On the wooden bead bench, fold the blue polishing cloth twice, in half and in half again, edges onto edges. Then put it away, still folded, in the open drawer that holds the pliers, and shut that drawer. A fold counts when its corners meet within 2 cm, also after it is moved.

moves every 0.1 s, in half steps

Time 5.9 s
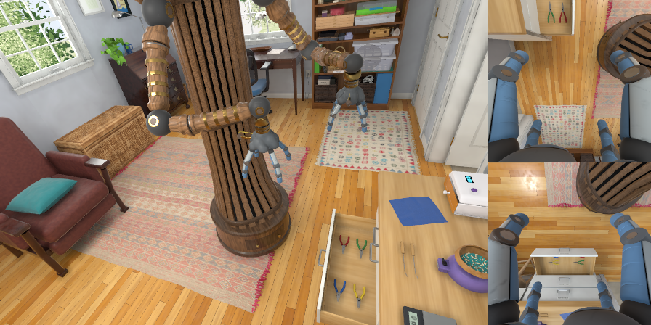C535 R497670478500600500591500540195t500390679i609500679m500609679r391500679e393606487 L603664544500600500409500460195t500610679i610500679m500390679r390500679e575598644

R497502501 L497500501
R497502501 L497500501i503500499r497500499
Li513500495r487500495
Li523500489r477500489
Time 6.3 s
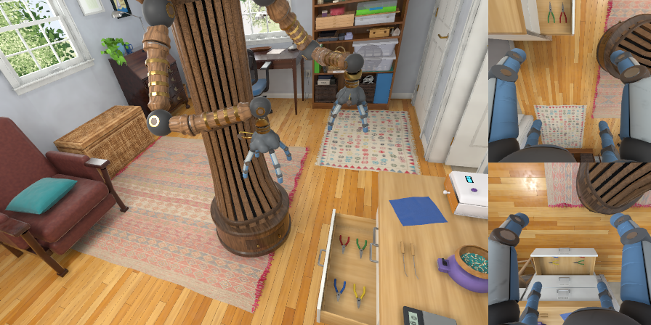C535 R497670478500600500591500540195t500390679i609500679m500609679r391500679e393606487 L604664544499600500409500460195t500610679i618500676m500390679r382500676e576598644

L493500502i529500483r471500483
Li523500484r477500484
Li512500490r488500490
Li505500495r495500495
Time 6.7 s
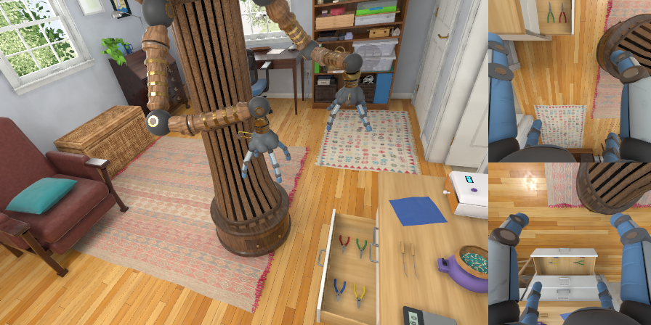C535 R496670478500600500591500540195t500390679i609500679m500609679r391500679e392606487 L603664544500600500409500460195t500610679i641500662m500390679r359500662e575598645

Li505500496r495500496
Li505500495m500501500r495500495
R472502502e477482480 Lt500494500m500506500
R427506506e431470478 Lt500488500m500512500
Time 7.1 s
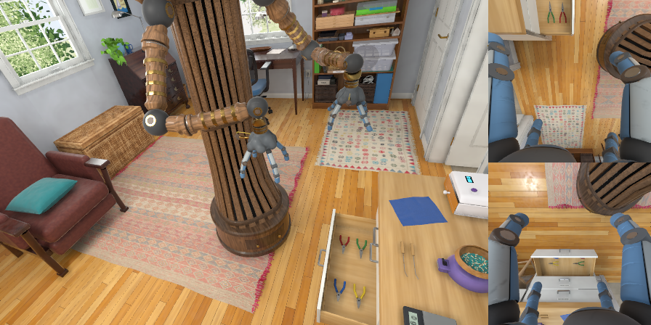C535 R493670478500600500591500541195t500390679i609500679m500609679r391500679e390605485 L604664544499600500409500460191t500606679i641500662m500395679r359500662e575598644

R395508507e403474497 Lt500488500m500511500
R388508509 Lt500491500m500511500
R388508509 Lt500494500m500511500
R390508510 Lt500495500m500511500
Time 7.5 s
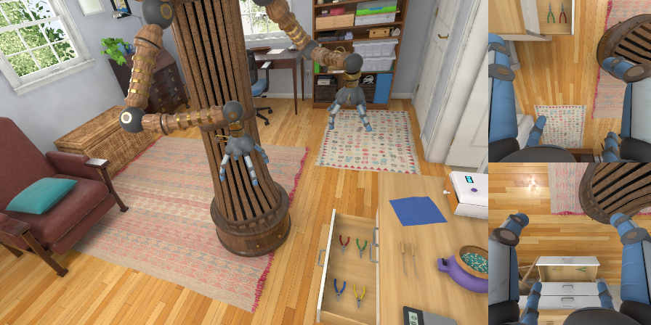C535 R468672480501600499591500540195t500390679i609500679m500609679r391500679e367599488 L603664544500600500409500460164t500593679i641500662m500410679r359500662e575598644

R393508508 Lt500495500m500511500
R393510508 Lt500493500m500511500
R391510508 Lt500492500m500511500
R390510510 Lt500492500m500511500
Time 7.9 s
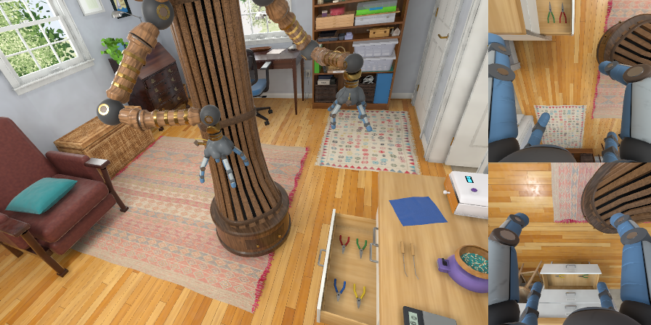C535 R445674482500600499591500540195t500390679i609500679m500609679r391500679e345590493 L603664544499600500409500460141t500584679i641500662m500423679r359500662e575598644

R392508510e413450538 Lt500492500m500512500
R392508510e418448541 Lt500492500m500512500
R393510508e420442540 Lt500492500m500512500
R393510508e426438544 Lt500492500m500512500
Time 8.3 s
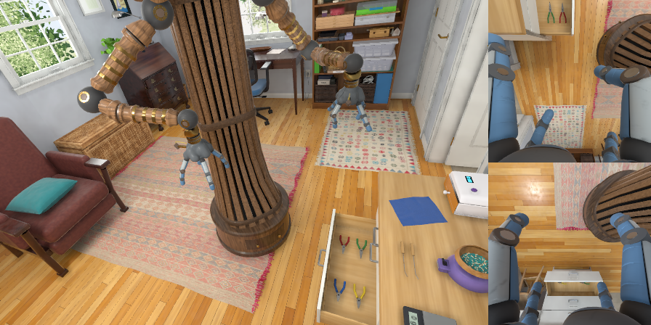C535 R421675484500600500591500541195t500390679i609500679m500609679r391500679e325578503 L603664544500600500409500460117t500574679i641500662m500437679r359500662e575599644

R393508508e429434545 Lt500492500m500512500
R393508508e435432547 Lt500489500m500512500
R393510508e441432549 Lt500488500m500513500
R394510511e448426538 Lt500488500m500513500
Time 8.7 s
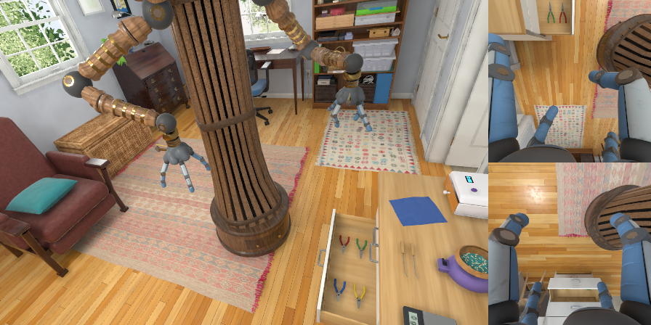C535 R400677486500600500591500541195t500390679i609500679m500609679r391500679e310563515 L603664544500600500409500460092t500562679i641500662m500450679r359500662e575598644

R422506507e467438513 Lt500487500m500513500
R466504502e487468496 Lt500487500m500513500
R494502500 Lt500487500m500513500
Lt500487499m500506499
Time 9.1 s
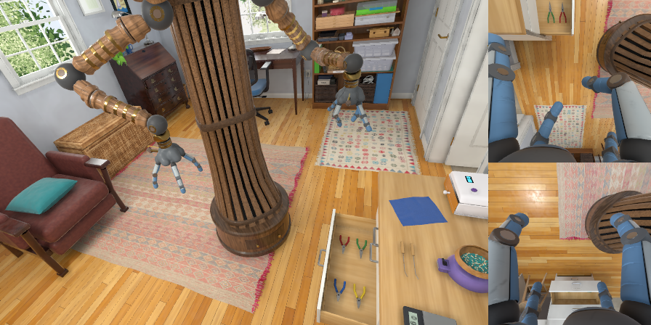C535 R390677486500600500591500540195t500390679i609500679m500609679r391500679e306555517 L603664544500600500409500460057t500544679i641500662m500468680r359500662e576599644

Lt500487499m500505499
Lt500487500
R499502504 L497500503t500498499i505500496m500507498r495500496
R497504503 L496500505t500491495i502500498m500519491r498500498
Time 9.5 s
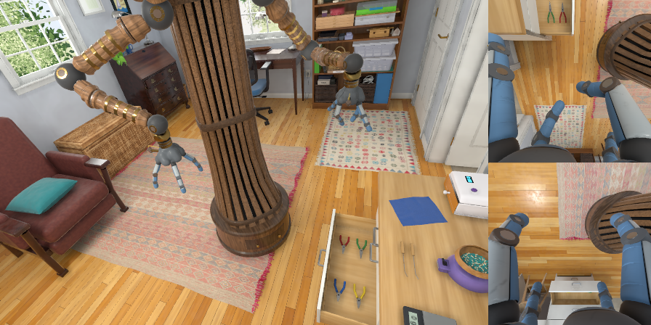C535 R390677487500600500591500540195t500390679i609500679m500609679r391500679e306555517 L603664544500600500409500460039t500532678i642500662m500474678r358500662e575599644

Lt500499500i505500495m500499500r495500495
Lt500492498i502500498m500506497r498500498
Lt500488495i499500500m500512493r501500500
Lt500501502i506500495m500494503r494500495
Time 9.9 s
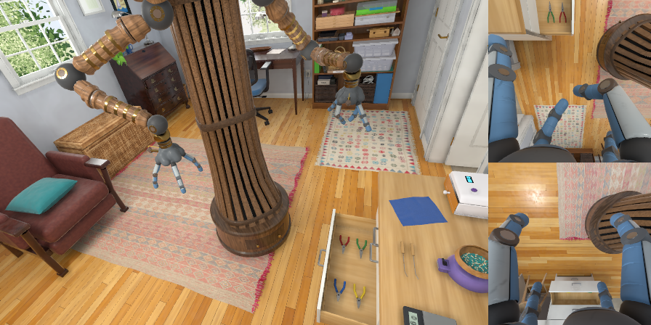C535 R390678487500600500591500540195t500390679i609500679m500609679r391500679e306555517 L603664544500600500409500460015t500521674i638500665m500486671r362500665e575599645

Lt500502501i505500495m500497502r495500495
L497502501t500508505i509500492m500486507r491500492
L496502501i505500496r495500496
L494504498497502501500i503500497r497500497
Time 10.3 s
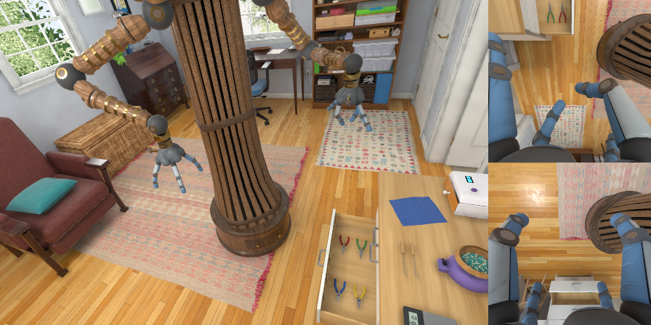C535 R390678487500600500591500540195t500390679i609500679m500609679r391500679e306555517 L603664544499600500408499460036t500529679i644500659m500473678r356500659e575599644

L493504496497502503500i503500497r497500497
L493506496497502503500e491506495
L491508495496504505500e487510494
L489510495494504506500e487512496
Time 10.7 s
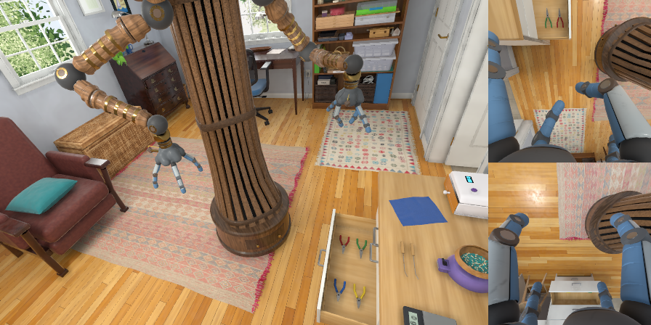C535 R390678487500600500591500540195t500390679i609500679m500609679r391500679e306555517 L601665542496600497408495462038t500529679i646500658m500471679r354500658e573600644

L488510492494504506500e487512496
L487508489494506506500e485512493
L485510487491506508500e482514492
L484512484489506509500e480518492
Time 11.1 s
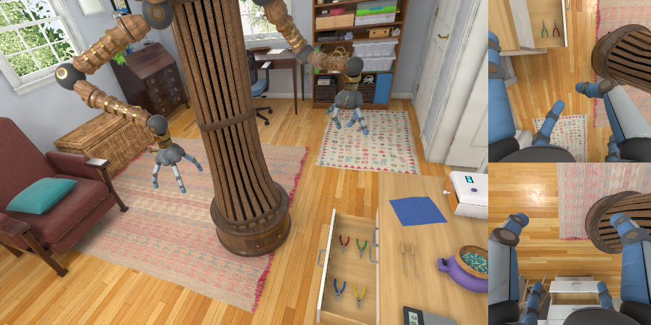C535 R390678487500600500591500540195t500390679i609500679m500609679r391500679e306555517 L598667539490599491407487467038t500529679i646500658m500471679r354500658e569603643

L484512483489508509500e478518491
L483510480487508508500e476520488
L482510478485508508500e474520488
L482510478485508508500e471520487
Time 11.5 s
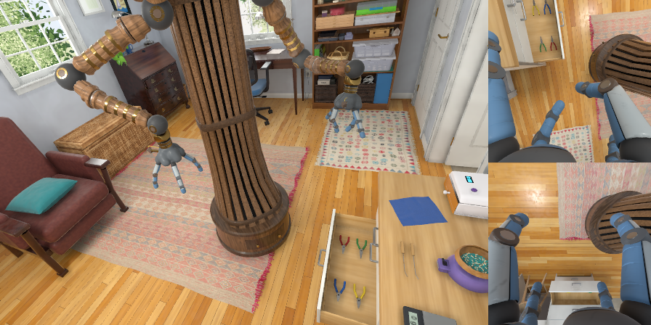C535 R390678487500600500591500540195t500390679i609500679m500609679r391500679e306555517 L594669534482597482406478475038t500529679i646500658m500471679r354500658e563608641

L483510474482508509500e470520482
L482508469481508509500e468522482
L483508467481508509500e469524480
L484506466479508508500e467524477
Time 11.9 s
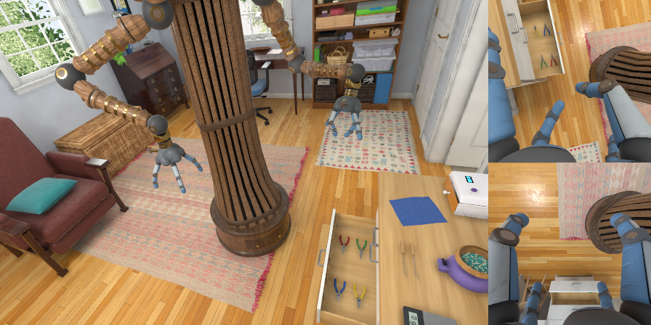C535 R390678487500600500591500540195t500390679i609500679m500609679r391500679e306555517 L590671526474592470406468485038t500529679i646500658m500471679r354500658e556612637

L487502462475508507500e464524474
L487500460474508504500e463522472
L488498457474508504500e463522470
L493496456472506504500e463522465
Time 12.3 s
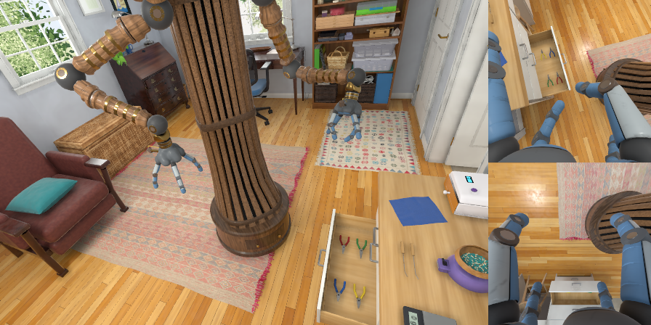C535 R390678487500600500591500540195t500390679i609500679m500609679r391500679e306555517 L588670516468582454407462498038t500529679i646500658m500471679r354500658e548618632

L496494453470506503500e461522463
R499502502 L497490451468504501500e462520461
L498488447467502498500e461520458
L502488446467500498500e460518454
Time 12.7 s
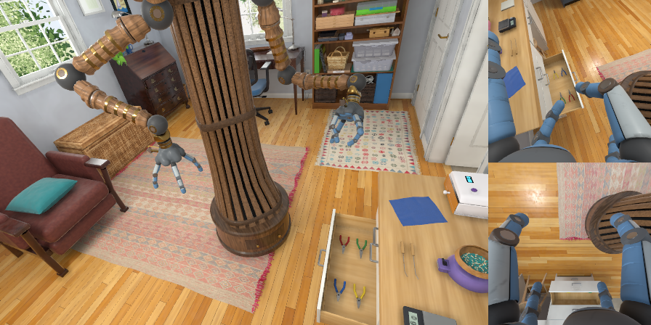C535 R390678487500600500591500540195t500390679i609500679m500609679r391500679e306555517 L588667503466569436408463510038t500529679i646500658m500471679r354500658e539622623

L505484445468498496500e461516450
L505482443470496497500e464514449
L506482439471494497500e465514445
L507482437472492495500e466512441
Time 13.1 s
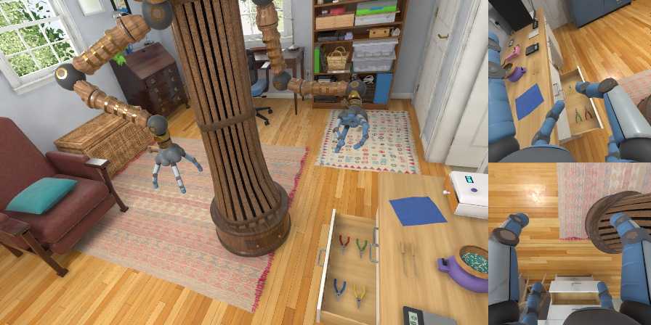C535 R390678487500600500591500540195t500390679i609500679m500609679r391500679e306555517 L589663491468554422407468515038t500529679i646500658m500471679r354500658e530625612

L507482437476492497500e470508442
L507482437480490498500e476504442
L507480437484490499500
L508478440487490500500
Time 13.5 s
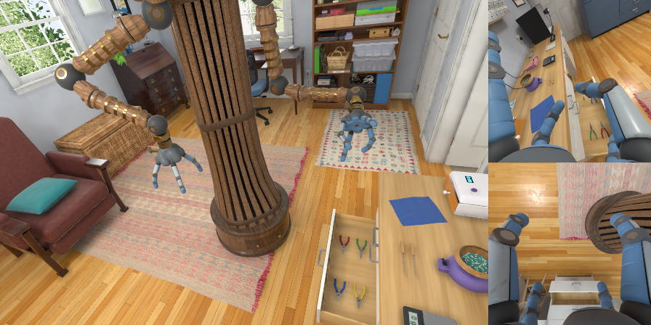C535 R390678487500600500591500540195t500390679i609500679m500609679r391500679e306555517 L591657474475540412405472514038t500529679i646500658m500471679r354500658e525627599

L508478440489490501500
L513474439489490501500e494498446
L517468438489490501500e498496445
L524462438490490499500e505494445
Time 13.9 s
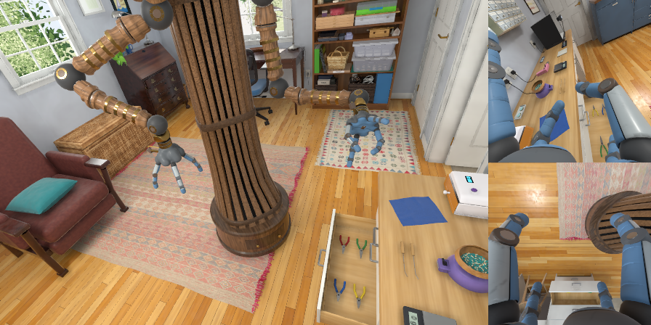C535 R390678487500600500591500540195t500390679i609500679m500609679r391500679e306555517 L595650459481533407405472509038t500529679i646500658m500471679r354500658e523626587

L526458437490492497500e510492447
L535454442490490497500e514490448
L540450445491490495500e518488449
L544446447489490495500e522486450
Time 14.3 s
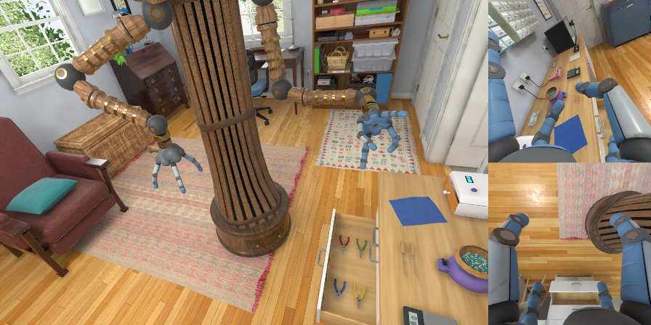C535 R390678487500600500591500540195t500390679i609500679m500609679r391500679e306555517 L603639445488526404403475505038t500529679i646500658m500471679r354500658e526624576

L550442448490490493500e528486452
L551438451492490493500e531484453
L553432452492492493500e536480453
L551428451492494493500e542476452
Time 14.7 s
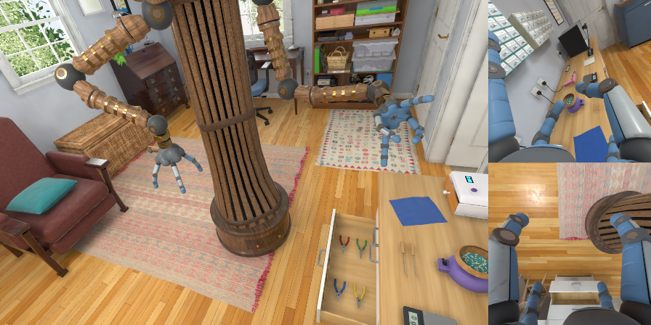C535 R390678487500600500591500540195t500390679i609500679m500609679r391500679e306555517 L615624433495520402402480501038t500529679i646500658m500471679r354500658e533620565

L545426449494496494500e546474454
L532420443495500494500e552470453
L515416433499506497500e557464451
L495418429503512499500e560458450
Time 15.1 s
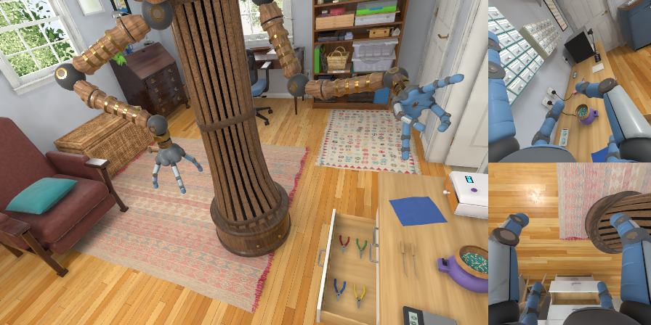C535 R390678487500600500591500540195t500390679i609500679m500609679r391500679e306555517 L621606419493518402401483504038t500529679i646500658m500471679r354500658e545614555

L474426429506518502500e559456451
L460434433510520503500e559452453
L451444441516522503500e555450457
L450454451518522503500e555448459
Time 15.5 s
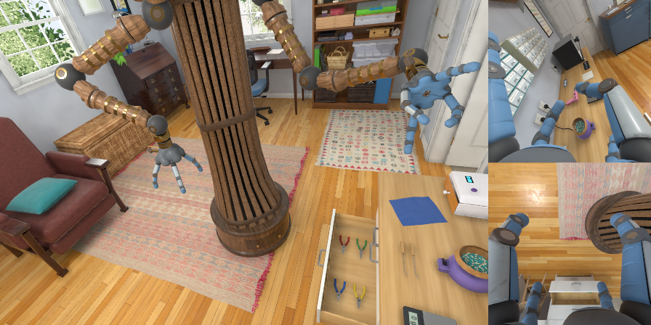C535 R390678487500600500591500540195t500390679i609500679m500609679r391500679e306555517 L611593404478527406404480517038t500529679i646500658m500471679r354500658e557604546

L454462460520520502500e556446463
L461470471523516499500e556444467
L471478480526514498500e555440471
L480486490528512498500e556438474
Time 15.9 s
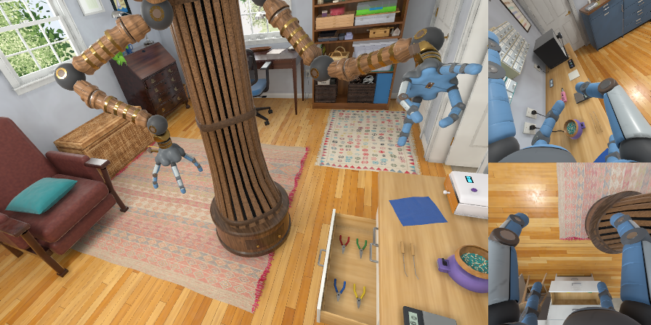C535 R390678487500600500591500540195t500390679i609500679m500609679r391500679e306555517 L603587398467544416406477525038t500529679i646500658m500471679r354500658e569593539

L488492498528510496500e556438476
L494496505529508494500e553438479
L500498508530506492500e550438480
L502502513530504491500e545438483
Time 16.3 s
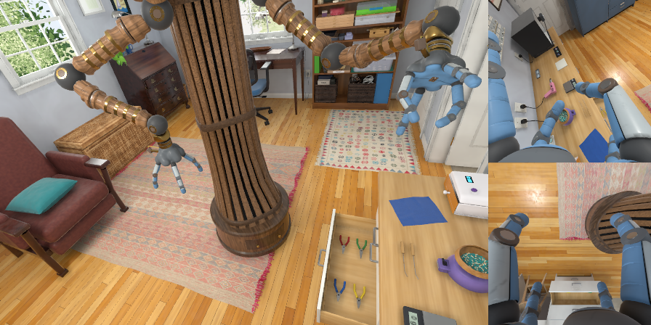C535 R390678487500600500591500540195t500390679i609500679m500609679r391500679e306555517 L602588398465561429406475524038t500529679i646500658m500471679r354500658e580581536

L503502516528504490500e543438484
L507502519526504491500e540438487
L508506521524504491500e537440489
L509506524524504491500e531442489
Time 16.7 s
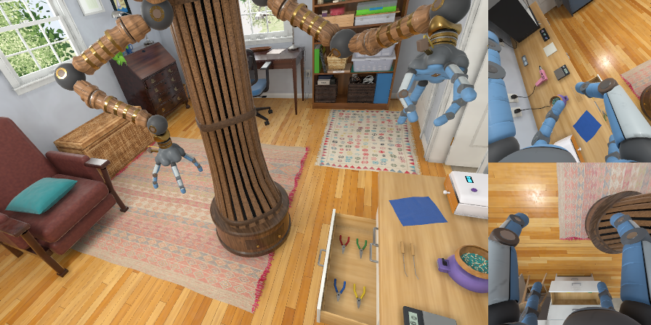C535 R390678487500600500591500540195t500390679i609500679m500609679r391500679e306555517 L603589402469577444405478522038t500529679i646500658m500471679r354500658e589570535

L511506524524502491500e527444487
L514504528523502488500e524446489
L514506528522502490500e523444488
L518506529522500490500e519446491
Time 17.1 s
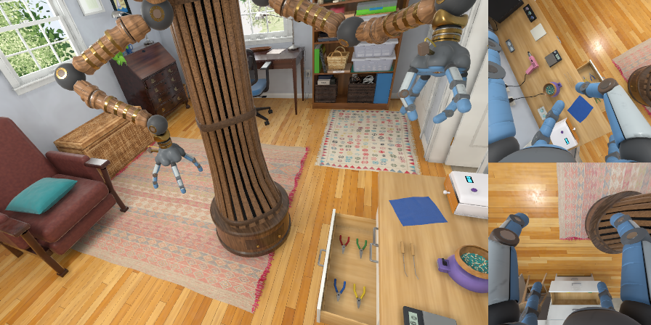C535 R390678487500600500591500540195t500390679i609500679m500609679r391500679e306555517 L607591409476589460403482519038t500529679i646500658m500471679r354500658e595559534

L523506532520498490500e519450491
L523504532519498491500e515452492
L527504534519498491500e511454491
L529502534518498491500e513454492
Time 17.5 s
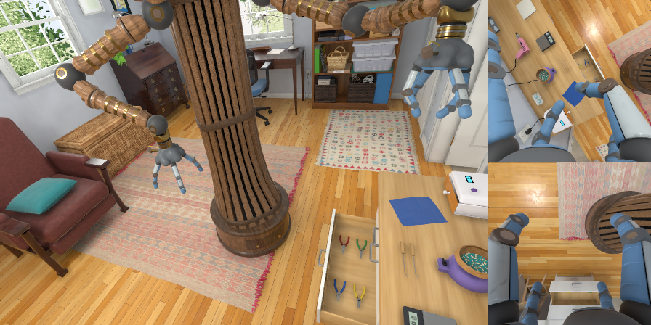C535 R390678487500600500591500540195t500390679i609500679m500609679r391500679e306555517 L614593416483595474402487515038t500529679i646500658m500471679r354500658e599551534

L529502534518498491500e511456493
L529502534515496492500e509462492
L529500534515494492500e508462494
L529498534515496492500e506462494
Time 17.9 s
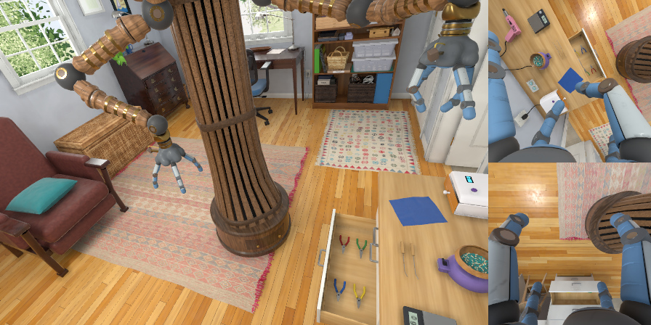C535 R390678487500600500591500540195t500390679i609500679m500609679r391500679e306555517 L620593423490598483401491511038t500529679i646500658m500471679r354500658e603543535

L528498532513496493500e504468493
L526498529511496493500e503472490
L525500529511496493500e502474494
L523498526510496495500e500474494
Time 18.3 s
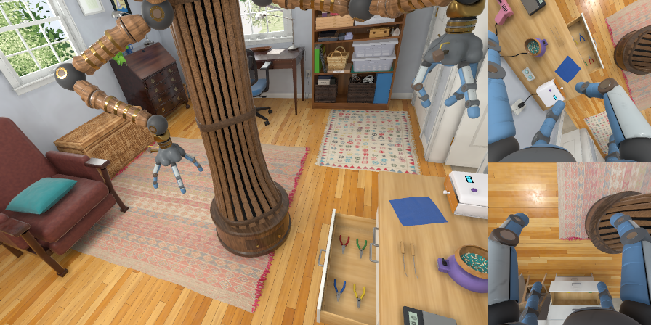C535 R390678487500600500591500540195t500390679i609500679m500609679r391500679e306555517 L627593430496600493400496507038t500529679i646500658m500471679r354500658e605538536

L519496525509496497500e499476491
L516496522508496496500e499480491
L514496517506496495500e497482491
L510500516505498497500e497482491
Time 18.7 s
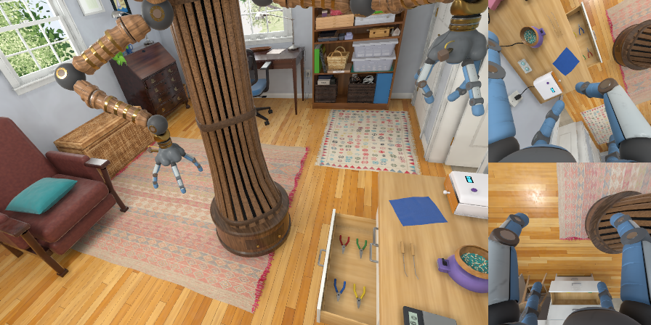C535 R390678487500600500591500540195t500390679i609500679m500609679r391500679e306555517 L632592434499600498400499504038t500529679i646500658m500471679r354500658e606535537

L508500513505498497500e494486492
L505498510
L500498506
hold
hold
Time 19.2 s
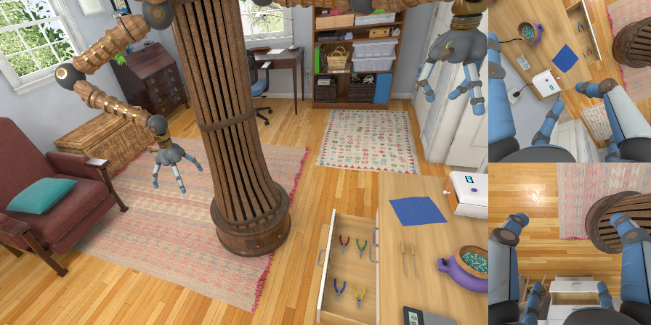C535 R390678487500600500591500540195t500390679i609500679m500609679r391500679e306555517 L633592436500600500400500503038t500529679i646500658m500471679r354500658e607534537

L499500502
R499506502 L499504502
R499510502e502508494 L497508503e493502489
R497516501e500514494 L497516503e495510490
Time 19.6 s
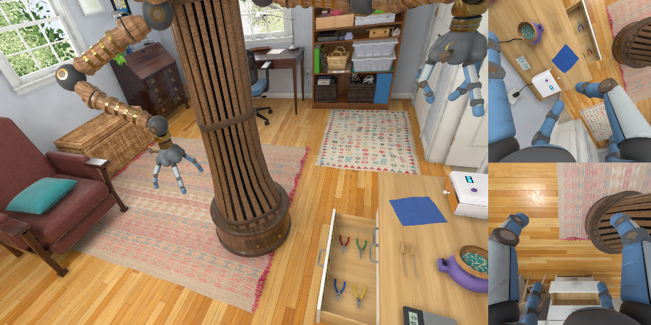C535 R390679487500600500591500540195t500390679i609500679m500609679r391500679e306556517 L633593436500600500400500503038t500529679i646500658m500471679r354500658e606534537

R497522501e500520494 L499522504e493516489
R499528502e502526494 L499526502e493522489
R499536502e502532492 L497532501e493528487
R499542502e502538492 L497540503e493534489
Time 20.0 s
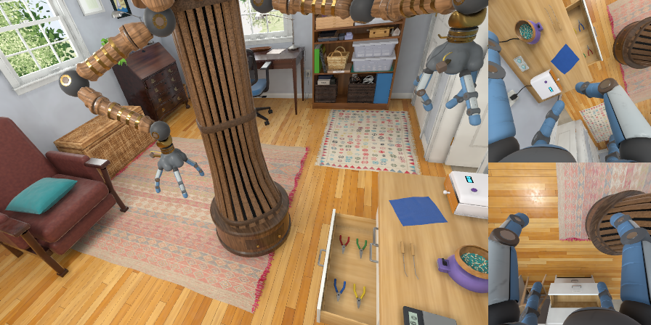C535 R390686487500600500591500540195t500390679i609500679m500609679r391500679e306562517 L633600436500600500400500503038t500529679i646500658m500471679r354500658e606540537

R497546501e502540494 L497544503e493536489
R497548501e502542494 L497546503e493538489
R499548502e502542492 L497546503e493540489
R499542502e502538492 L499540502e493536489
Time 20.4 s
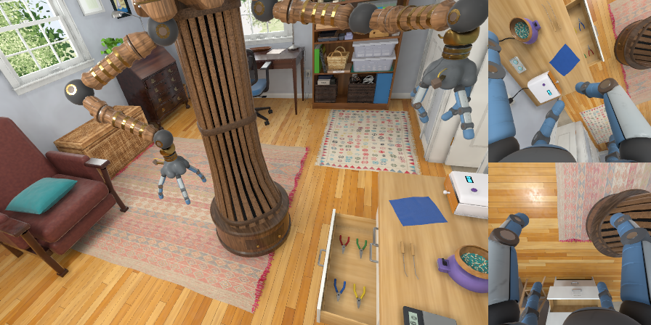C535 R390696487500600500591500540195t500390679i609500679m500609679r391500679e306571517 L633610436500600500400500503038t500529679i646500658m500471679r354500658e606550537

R497538501e502536494 L499536502e493532489
R497538501e502536494 L497536503e495532490
R499540502e502538494 L497540503e495534490
R499542502e502538494 L499540504e493536489
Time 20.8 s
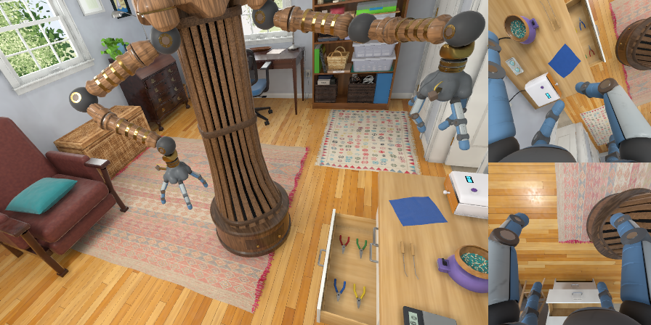C535 R390705487500600500591500540195t500390679i609500679m500609679r391500679e306580517 L633619436500600500400500503038t500529679i646500658m500471679r354500658e606559537

R498540499e502536494 L499538502e493532489
R498536499e500534494 L497536501e495530490
R499540502e500538494 L497538503e495536490
R499542502e502540494 L497538503e495536490
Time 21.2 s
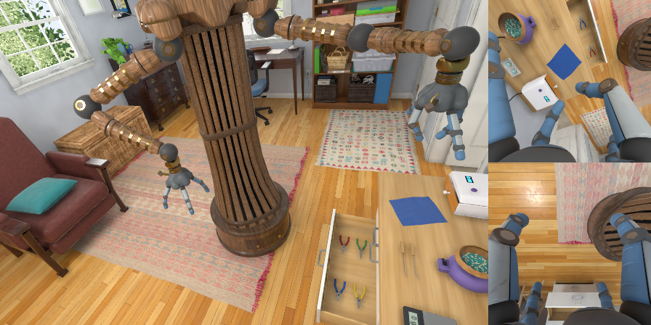C535 R390714487500600500591500540195t500390679i609500679m500609679r391500679e306589517 L633628436500600500400500503038t500529679i646500658m500471679r354500658e606567537

R499540502e502536494 L497538501e493534489
R499538502e502534494 L499538502e493532489
R499536502e500532494 L499534504e495530490
R499536502e500534494 L497534503e495530490
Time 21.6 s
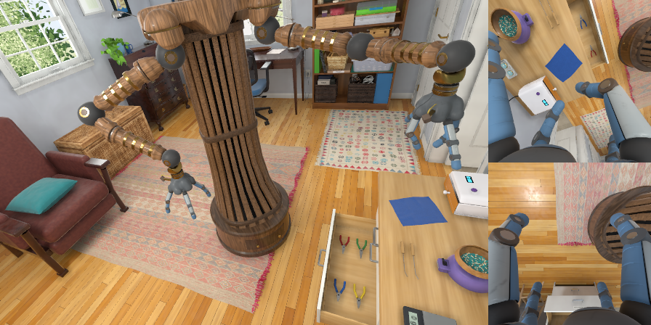C535 R390722487500600500591500540195t500390679i609500679m500609679r391500679e306597517 L633636436500600500400500503038t500529679i646500658m500471679r354500658e606576537

R497538501e500536494 L497536501e495532490
R498542499e502540494 L499542502e495538490
R500546500e502542494 L499546504e495540490
R499544502e502540494 L497542503e495538490
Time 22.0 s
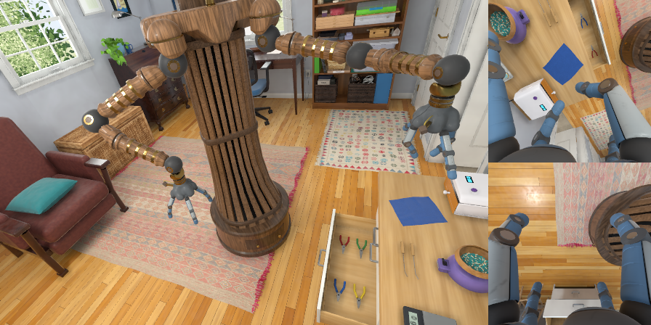C535 R390730487500600500591500540195t500390679i609500679m500609679r391500679e306606517 L633644436500600500400500503038t500529679i646500658m500471679r354500658e606585537

R499542502e501538496 L497538501e495536490
R499540502e501536496 L497538501e495534490
R499538502e502536494 L497538503e495532490
R497538501e500536494 L499538504e495532490
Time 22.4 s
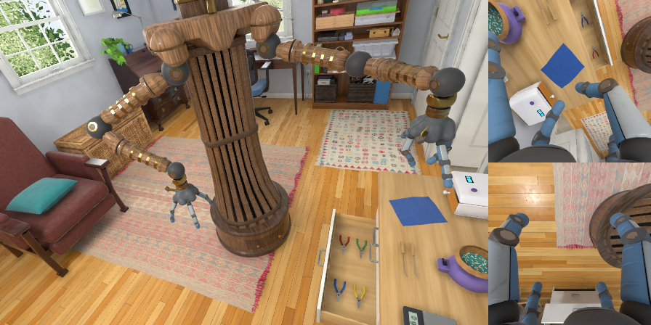C535 R390740487500600500591500540195t500390679i609500679m500609679r391500679e306615517 L633654436500600500400500503038t500529679i646500658m500471679r354500658e606593537

R497542501e500538494 L499540502e495536490
R500544500e502542494 L499542502e495540490
R500544500e502542494 L497542501e495540490
R499544502e501540496 L497542501e495538490
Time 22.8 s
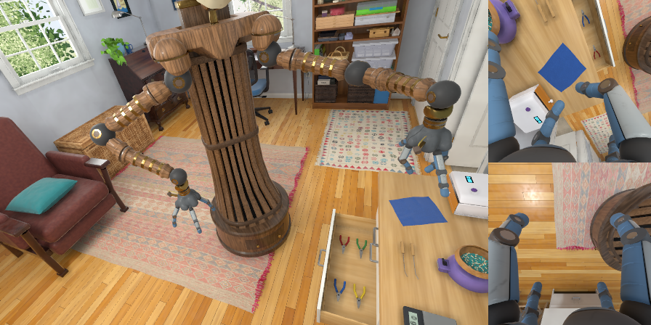C535 R390749487500600500591500540195t500390679i609500679m500609679r391500679e306624517 L633663436500600500400500503038t500529679i646500658m500471679r354500658e606603537

R499544502e501538496 L497540503e494536492
R499538502e502534494 L499536504e494532492
R499534502e500532494 L499534502e495530490
R499538502e499536496 L497538501e495534490
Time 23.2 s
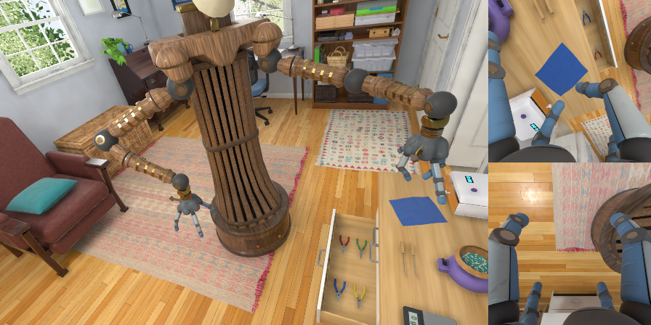C535 R390757487500600500591500540195t500390679i609500679m500609679r391500679e306633517 L633671436500600500400500503038t500529679i646500658m500471679r354500658e606611537

R498542499e501540496 L497542501e494536492
R498542499e501538496 L499540502e494536492
R499540502e502536494 L499536502e494534492
R499540502e502536494 L497538503e496534492
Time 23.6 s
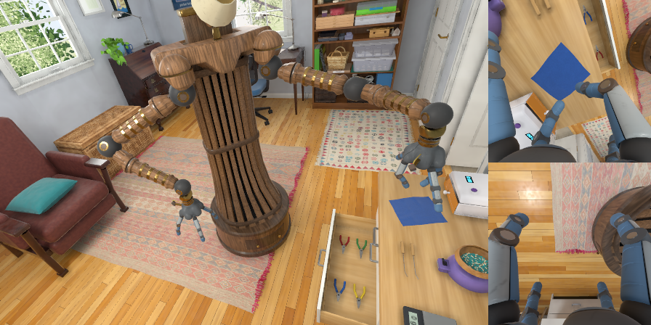C535 R390766487500600500591500540195t500390679i609500679m500609679r391500679e306642517 L633680436500600500400500503038t500529679i646500658m500471679r354500658e606620537

R499538502e499536496 L497538503e496532492
R500538500e499536496 L499538502e494534492
R500536500e499534496 L499534502e495534490
R499532502e499532496 L497530501e497530491
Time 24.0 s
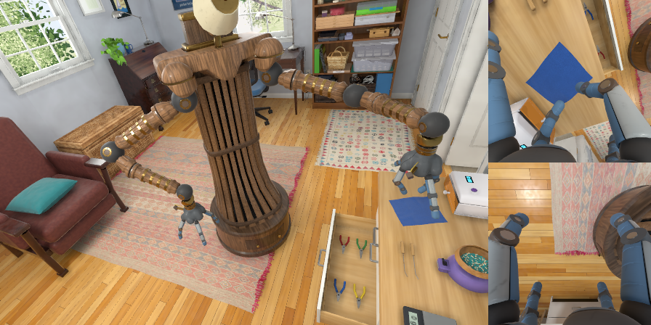C535 R390774487500600500591500540195t500390679i609500679m500609679r391500679e306650517 L633688436500600500400500503038t500529679i646500658m500471679r354500658e606628537

R497526501e497526495 L497524501e497524491
R497520501e499518496 L499518502e496516492
R499514502 L499510504e496508492
L499506504
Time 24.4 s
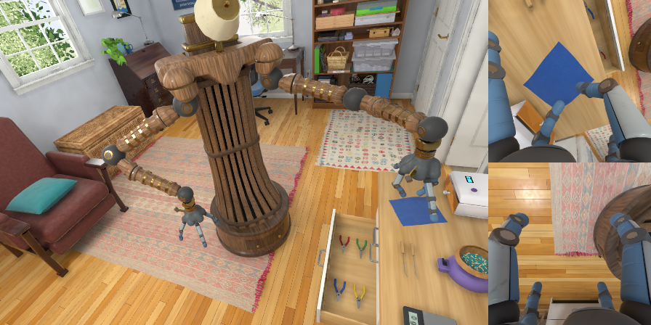C535 R390778487500600500591500540195t500390679i609500679m500609679r391500679e306654517 L633691436500600500400500503038t500529679i646500658m500471679r354500658e606633537

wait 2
R500504500
hold
L499502502
L503520505
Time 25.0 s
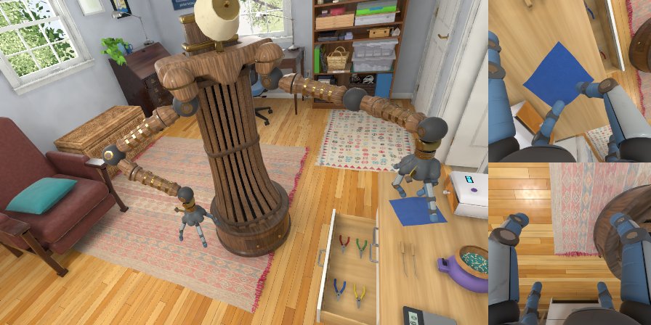C535 R390778487500600500591500540195t500390679i609500679m500609679r391500679e306655517 L633692436500600500400500503038t500529679i646500658m500471679r354500658e606633537

L507540511
L509546511
L506540508
L503534505
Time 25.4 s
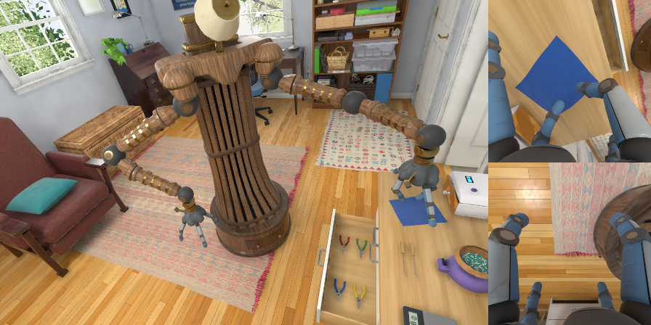C535 R390778487500600500591500540195t500390679i609500679m500609679r391500679e306655517 L635701438499600500400499503038t500529679i646500658m500471679r354500658e606638538

L501528504501500498500
L499524502
L497522501
L497516501
